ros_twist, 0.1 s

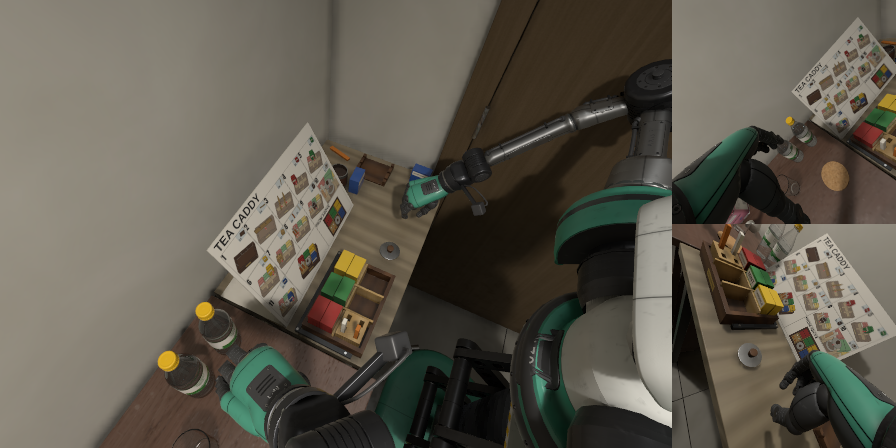R 366 -361 82, 10 -11 -99, 82 57 2, 13, tips 15 27 124, 15 66 126, 6 43 74, -10 40 66, -21 39 60. L 429 205 355, 0 0 -100, -96 27 0, 96, tips 15 12 123, 21 -106 124, 4 -106 125, -13 -107 122, -28 -104 102. Base. Camera 346 254 848, 21 -53 -82, -90 -42 4

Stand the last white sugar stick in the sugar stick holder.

right_twist: {linear: {x: -0.039, y: -0.219, z: -0.041}, angular: {x: -0.37, y: -0.20, z: -0.50}}
right_gripper: {position: 0.012}
right_thumb: {thumb_x: 0.000, thumb_y: 0.000, thumb_z: 0.000}
right_index: {index_x: 0.000, index_y: 0.000, index_z: 0.000}
right_middle: {middle_x: 0.000, middle_y: 0.000, middle_z: 0.000}
right_ring: {ring_x: 0.000, ring_y: 0.000, ring_z: 0.000}
right_little: {little_x: 0.000, little_y: 0.000, little_z: 0.000}
left_twist: {linear: {x: 0.000, y: 0.000, z: 0.000}, angular: {x: 0.00, y: 0.00, z: 0.00}}
left_gripper: {position: 0.096}
left_thumb: {thumb_x: 0.000, thumb_y: 0.000, thumb_z: 0.000}
left_index: {index_x: 0.000, index_y: 0.000, index_z: 0.000}
left_middle: {middle_x: 0.000, middle_y: 0.000, middle_z: 0.000}
left_ring: {ring_x: 0.000, ring_y: 0.000, ring_z: 0.000}
left_little: {little_x: 0.000, little_y: 0.000, little_z: 0.000}
cmd_vel: {linear: {x: 0.000, y: 0.000}, angular: {z: 0.00}}
